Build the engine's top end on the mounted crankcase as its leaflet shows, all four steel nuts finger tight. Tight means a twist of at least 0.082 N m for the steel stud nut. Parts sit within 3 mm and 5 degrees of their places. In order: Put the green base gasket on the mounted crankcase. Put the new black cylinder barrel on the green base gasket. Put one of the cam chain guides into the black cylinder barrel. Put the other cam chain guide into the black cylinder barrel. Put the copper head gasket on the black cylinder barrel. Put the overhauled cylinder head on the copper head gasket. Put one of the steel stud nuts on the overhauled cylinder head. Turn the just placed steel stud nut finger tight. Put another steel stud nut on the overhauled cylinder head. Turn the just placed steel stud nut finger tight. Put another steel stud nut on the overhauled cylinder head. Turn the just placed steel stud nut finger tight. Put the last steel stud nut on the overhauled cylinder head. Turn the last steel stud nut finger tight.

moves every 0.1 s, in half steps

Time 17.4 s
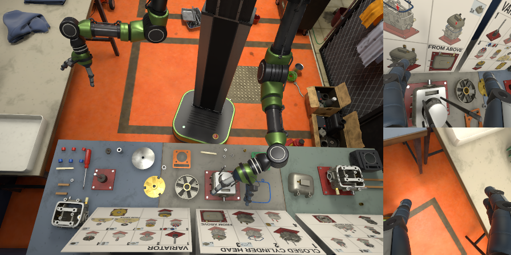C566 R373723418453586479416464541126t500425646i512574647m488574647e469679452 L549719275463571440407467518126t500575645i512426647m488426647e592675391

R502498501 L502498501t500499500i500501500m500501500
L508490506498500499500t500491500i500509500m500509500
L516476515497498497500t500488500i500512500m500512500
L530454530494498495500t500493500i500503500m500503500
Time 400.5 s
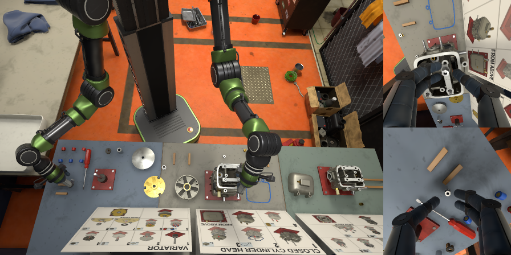C566 R371757299500600500426500567025t500478645i512520647m488520647e412697378 L556708289500600501478501402019t500519645i512482647m488482647e542673387

L502498501498454499500
hold
hold
hold
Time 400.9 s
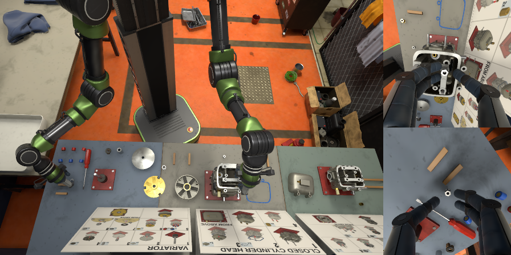C566 R371757299500600500426500567025t500478645i512520647m488520647e412697378 L556707288500600500498500400019t500519645i512482647m488483647e540674388

hold
L501500506500524500500
L501500506500544500500
L502498504499540502500
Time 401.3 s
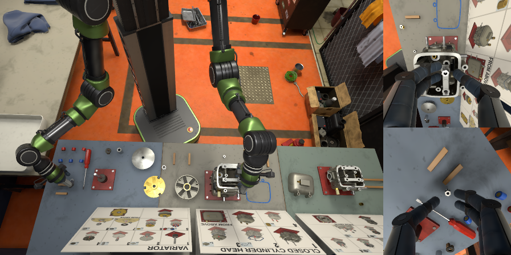C566 R371757299500600500426500567025t500478645i512520647m488520647e412697378 L556708289500600501483501401019t500519645i512482647m488483647e541674388

L500498503
L500498503499508502500
hold
hold
hold
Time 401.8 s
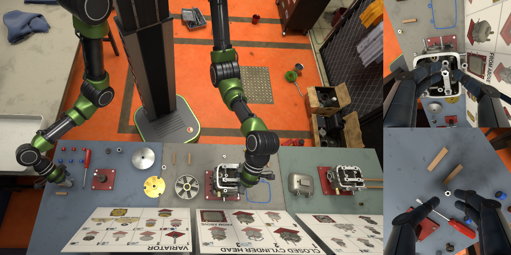C566 R371757299500600500426500567025t500478645i512520647m488520647e412697378 L556708289500600500477500403019t500519645i512482647m488483647e542674388

Lt500495500i500505500m500505500
hold
Lt500495500i500505500m500506500
Lt500495500i500505500m500506500
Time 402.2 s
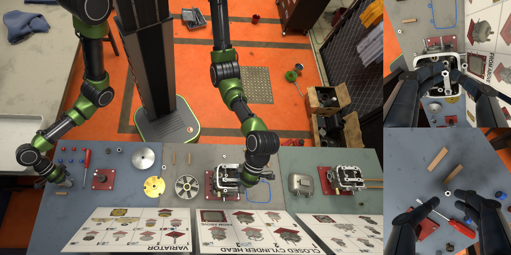C566 R371757299500600500426500567025t500478645i512520647m488520647e412697378 L556708289500600500477500403009t500514645i512487647m488488647e542674388

Lt500495500i500505500m500506500
Lt500495500i500505500m500506500
Lt500495500i500505500m500501499
Lt500495500i500505500
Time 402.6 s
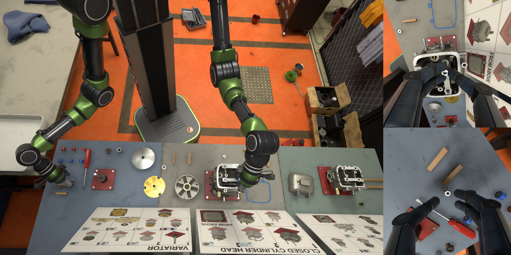C566 R371757299500600500426500567025t500478645i512520647m488520647e412697378 L556708289500600500477500403000t500509646i512492647m488492647e542674388

Lt500497499i500503499m500504499
Lt500494497i500505498m500508498
L501498506500524500500t500492496i500506497m500510497
L498498506501568498500t500493497i500504498
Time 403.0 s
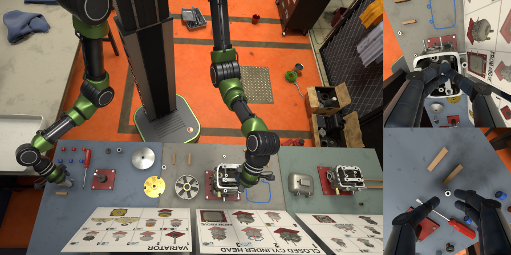C566 R371757299500600500426500567025t500478645i512520647m488520647e412697378 L556708289500600500470500405000t500506645i512497645m488498645e542674387

L498498506500606500500t500495498i500502499m500505499
L499498507500628500500t500494497i500502499m500503499
L499498507499634502500t500493497i500502499m500503499
L501498508500636503500i500502499
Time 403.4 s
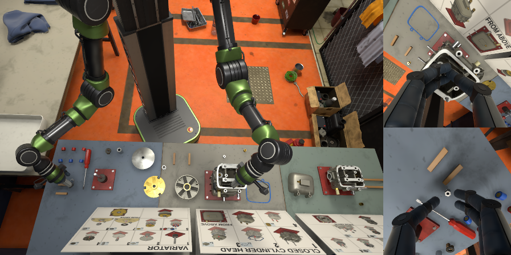C566 R371757299500600500426500567025t500478645i512520647m488520647e412697378 L555708289501600500414501450000t500507645i512499644m488500645e547666381

L501498508500614503500
L504496508500570503500
hold
L506498505
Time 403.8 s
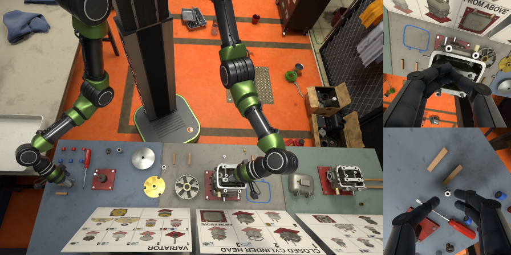C566 R371757299500600500426500567025t500478645i512520647m488520647e413697378 L555708289500600500401500488000t500507645i512500644m488501644e549656375

Lt500492496
hold
L502498504
hold
hold
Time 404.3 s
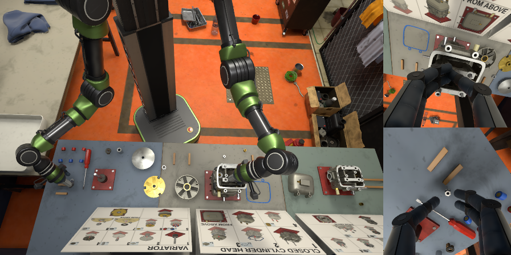C566 R371757299500600500426500567025t500478645i512520647m488520647e413697378 L555707289500600500401500488000t500507645i512500644m488501644e549656375

hold
L502498504
hold
hold
Lm500502499
L502498504
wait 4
Lt500494498m500501500
Lt500501499i500493502m500494501
Lt500509501i500486503m500486502
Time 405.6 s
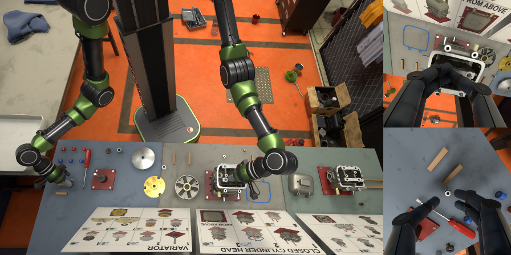C566 R371757299500600500426500567025t500478645i512520647m488520647e413697378 L554707289500600500401500488000t500507644i512499644m488499644e549656375

Lt500512501i500483503m500483502
Li500482503m500482503
Li500482503m500482503
Li500481504m500482504
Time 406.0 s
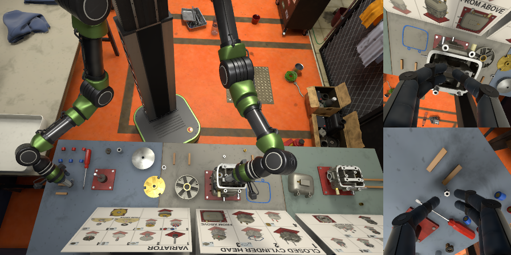C566 R371757299500600500426500568025t500478645i512520647m488520647e412697378 L553706289500600500401500488011t500518646i512490643m488490644e549656374

Li500481505m500482504
L510508503500480500500i500485504m500483505
L507502501500438500500i500500501m500498501
L504498501498398499500i500507499m500506499
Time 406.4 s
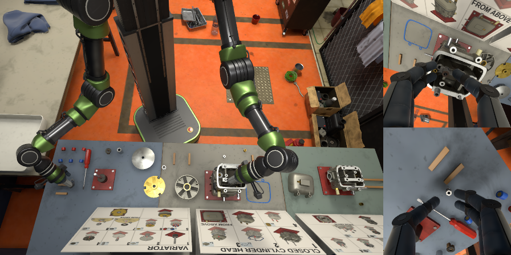C566 R372757298500600500426500567025t500478645i512520647m488520647e413697378 L556708289500600501405501468026t500518646i512475648m488475648e549659376

L503496503498374499500i500509499m500508499
L500498503497366500500i500506499m500506499
L503498503497364500500
L503498500496386502500
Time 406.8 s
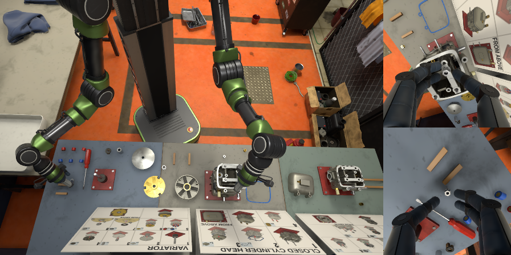C566 R371757299500600500426500567025t500478645i512520647m488520647e412697378 L556708289500600501456501410019t500518646i512482647m488482647e544671385

L501498498497428500500
hold
hold
hold
